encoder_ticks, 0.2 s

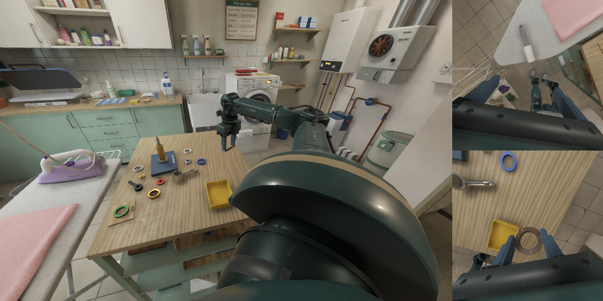R joints 71 87 -68 79 -92 91 3, 387 -600 193, 3 -1 -100, -19 -98 0, 50. L joints -24 137 37 88 132 -94 25, 436 322 427, 0 0 -100, 0 -100 0, 110. Torso joints 477. Base. Head -58 33. Camera 76 -76 565, 44 -71 -55, -85 -53 0
2851,3036,1278,2948,1005,3079,2083,50,1776,3601,2473,3054,3544,974,2332,110,477,0,0,2048,1385,2426

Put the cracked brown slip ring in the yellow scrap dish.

2812,3062,1264,3025,1026,3034,1850,43,1776,3601,2472,3054,3544,974,2332,110,477,0,0,2048,1385,2426
